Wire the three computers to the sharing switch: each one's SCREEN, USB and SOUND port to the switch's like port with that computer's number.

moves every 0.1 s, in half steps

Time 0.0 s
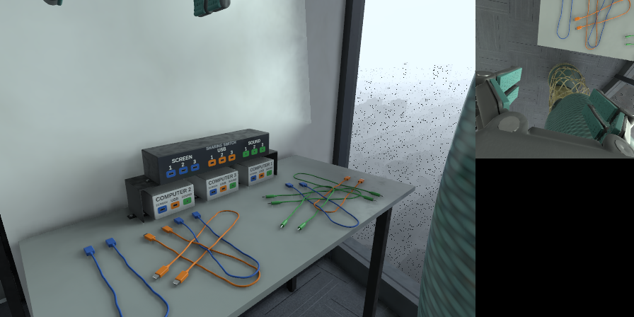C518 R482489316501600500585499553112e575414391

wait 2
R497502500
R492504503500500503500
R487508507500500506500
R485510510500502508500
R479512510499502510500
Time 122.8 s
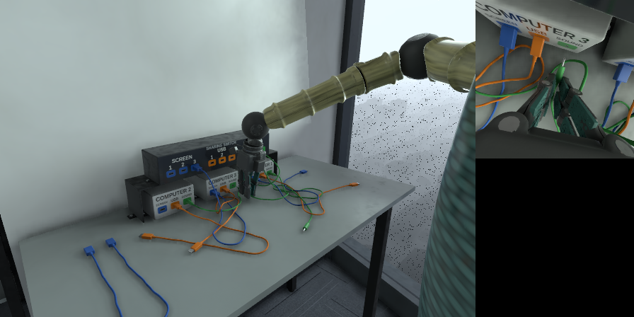C518 R508600475489599512577500564010e623495454

hold
hold
hold
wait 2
R492500506499498499500
R485500513
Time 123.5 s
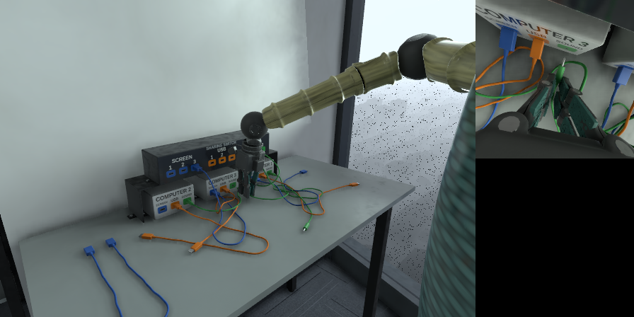C518 R507600476490599511576500565010e622495454

R483502514
R486502512
R492500509
R493498507501500501500
hold
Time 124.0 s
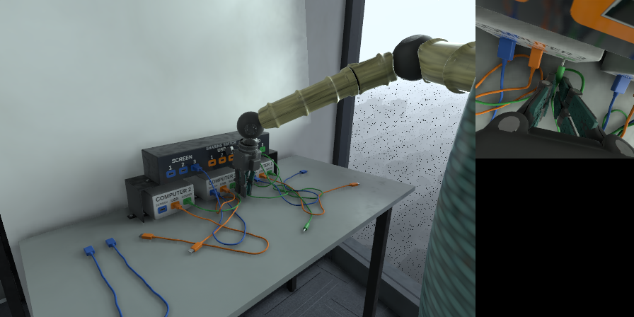C518 R505601478490599511576500565010e619496454

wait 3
R493498507
hold
hold
R500498500
R506498494
R507502493e510504501
R504502496
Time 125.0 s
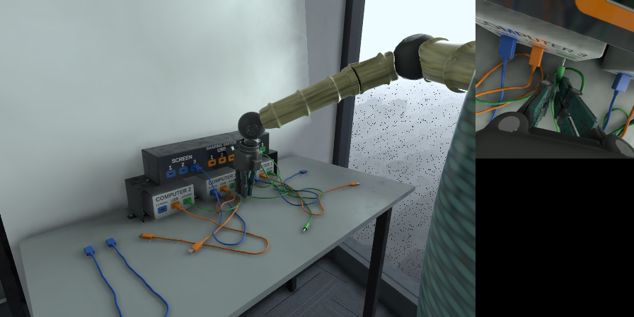C518 R505601477489599512576500565010e620496454

R500502500
R496502501
R492500506
R490498510
R493498507
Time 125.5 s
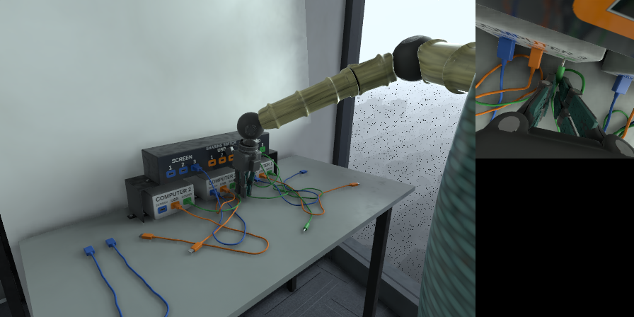C518 R504601478490599511576500565010e619496454

hold
hold
R494498509
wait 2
R500498500
R506498494
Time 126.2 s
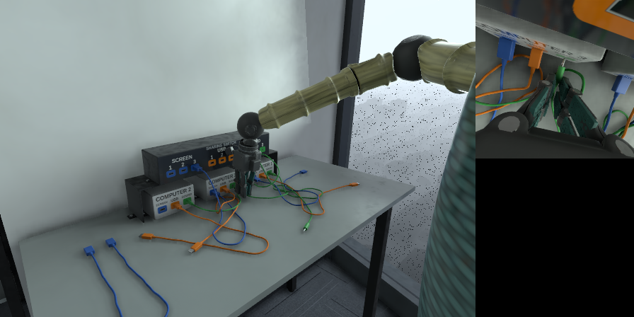C518 R505601478490599512576500565010e619496454

R507496493
R504492496
R497494500
R494498503
R493500507e496510501
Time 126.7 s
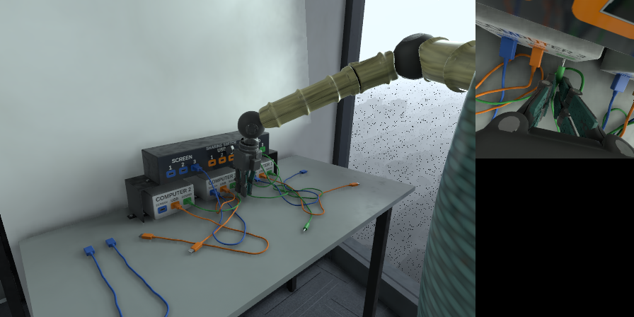C518 R505600478490599512576500565010e620495454

R492498509
R493500507
R496498504
hold
hold
hold
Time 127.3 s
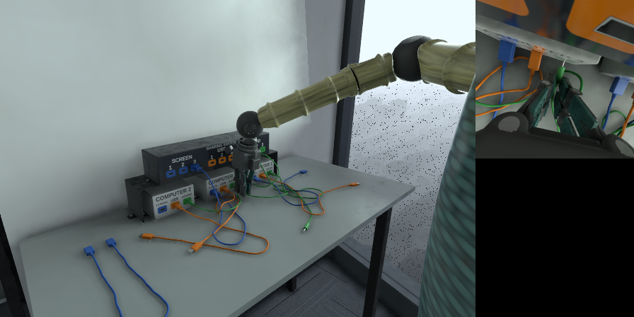C518 R504600478490599511576500565010e619496454

R492488509
R488482516
R483484520
R483492517
R486496514
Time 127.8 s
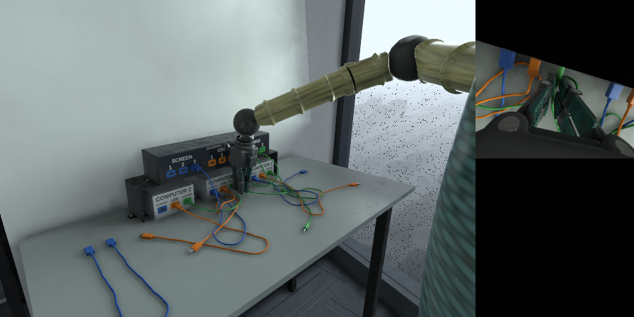C518 R502599480491599510576500565010e617496454

R490498513
R494498509
R497496506
R497496503
R497496503
hold
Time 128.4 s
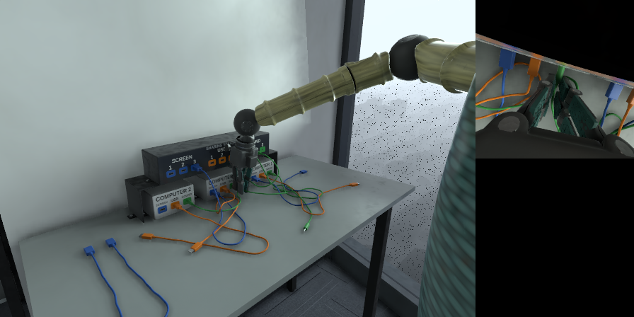C518 R502599480490599511576500565010e617496454

hold
R499496501501500501522
R501492499
R504474493e514492500
R510454487e521482498
R512426484503496500500e528462494
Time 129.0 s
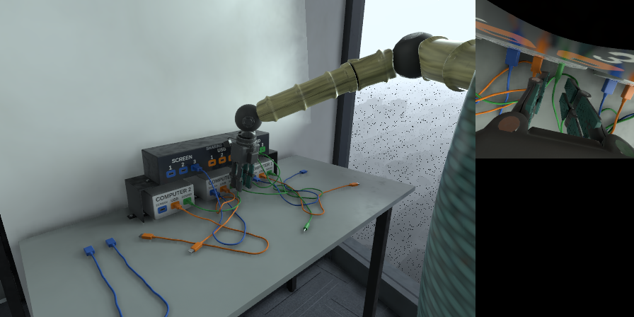C518 R503594479490599511576500565032e620493454

R514402483500492500500e534450491
R514388483499488499500e532450490
R517390483499482499500e534452488
R521414476499472499500e538464489
R528442468499464496500e539482494
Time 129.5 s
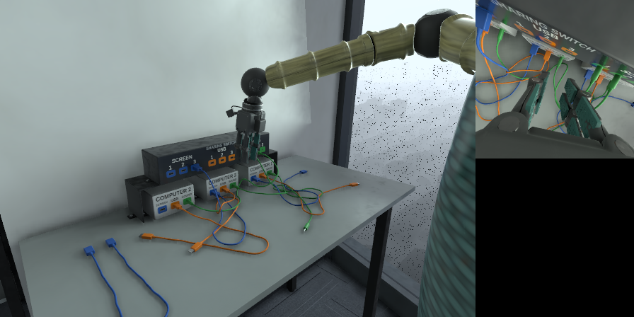C518 R508567474488599510565500576032e630481451

R538470458497452494500e545496496
R544488451497442494500e551504496
R550498448497440494500e551508496
R551500447497438494500e548510496
R550502445498438493500e545510496
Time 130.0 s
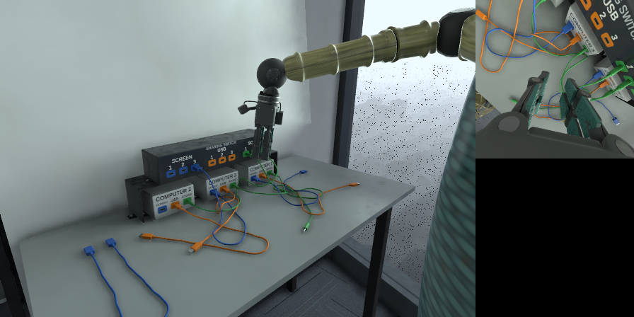C518 R520563461490599502518500598032e644481449

R550508445500438494500e541510495
R550522445500438494500e540514497
R550540445501438493500e534524499
R550560448501438493500
R550574448501438493500
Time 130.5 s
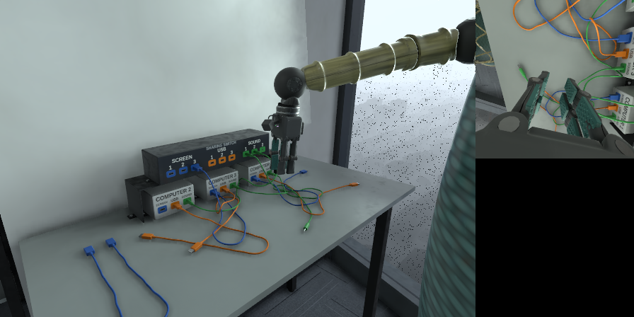C518 R534571446495600498459500591032e654486449

R550576448503438494500e524534501
R547578448503440494500e523538502
R545576454503444497500e518536501
R539568457503450497500e516528501
R531552466503464497500
